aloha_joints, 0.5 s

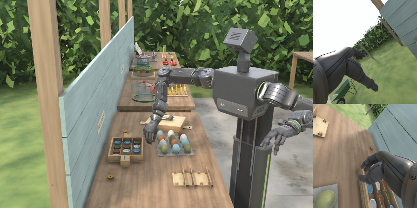R joints 59 85 -90 128 36 -40 53, 416 -302 104, 2 -1 -100, 97 24 2, 17, tips 13 25 104, 20 54 105, 6 54 106, -9 33 55, -18 33 50. L joints 125 122 -116 136 61 -36 20, 420 400 321, 57 -5 -82, -82 7 -57, 81, tips 13 11 103, 20 -89 104, 5 -90 105, -8 -34 56, -18 -32 50. Torso joints 785. Base. Camera 1494 976 882, -62 -72 -32, -76 65 0
[2.183, 2.125, -2.022, 2.378, 1.068, -0.627, 0.350, 1.00, 0.013, 0.011, 0.103, 0.020, -0.089, 0.104, 0.005, -0.090, 0.105, -0.008, -0.034, 0.056, -0.018, -0.032, 0.050, 1.035, 1.481, -1.562, 2.228, 0.626, -0.696, 0.922, 0.21, 0.013, 0.025, 0.104, 0.020, 0.054, 0.105, 0.006, 0.054, 0.106, -0.009, 0.033, 0.055, -0.018, 0.033, 0.050, 0.785, 0.000, 0.000, 0.000]

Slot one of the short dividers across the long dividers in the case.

[2.183, 2.126, -2.024, 2.377, 1.067, -0.625, 0.350, 1.00, 0.013, 0.010, 0.103, 0.020, -0.089, 0.104, 0.006, -0.090, 0.105, -0.008, -0.034, 0.056, -0.017, -0.032, 0.051, 1.107, 1.365, -1.615, 2.237, 0.897, -0.626, 0.421, 0.21, 0.013, 0.024, 0.104, 0.020, 0.054, 0.105, 0.006, 0.054, 0.105, -0.009, 0.033, 0.054, -0.018, 0.033, 0.050, 0.786, 0.000, 0.000, 0.000]
